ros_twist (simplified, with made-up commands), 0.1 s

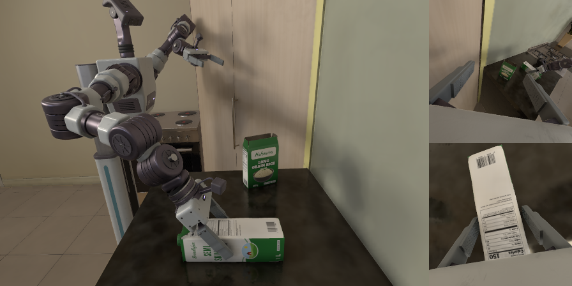R 427 -706 941, 57 -5 -82, -9 -100 -1, 86. L 427 -67 1301, 60 -73 -32, -77 -64 1, 104. Camera 410 -1129 1331, 1 94 -35, 100 -3 -6

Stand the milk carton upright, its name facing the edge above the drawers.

right_twist: {linear: {x: -0.003, y: -0.004, z: -0.043}, angular: {x: 0.00, y: 0.00, z: 0.00}}
right_gripper: {position: 0.063}
left_twist: {linear: {x: 0.000, y: 0.000, z: 0.000}, angular: {x: 0.00, y: 0.00, z: 0.00}}
left_gripper: {position: 0.104}
